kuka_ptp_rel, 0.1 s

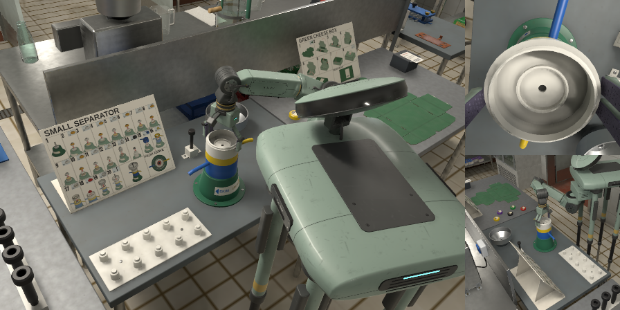R joints 38 113 -61 120 -55 101 -36, 518 175 224, 0 0 -100, 79 62 0, 120. Torso joints 606. Base. Camera -557 498 1130, 72 -24 -65, -26 -96 8

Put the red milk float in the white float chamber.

PTP_REL {A1 -0.14, A2 0.64, A3 0.92, A4 -1.15, A5 0.85, A6 0.92, A7 -0.23}
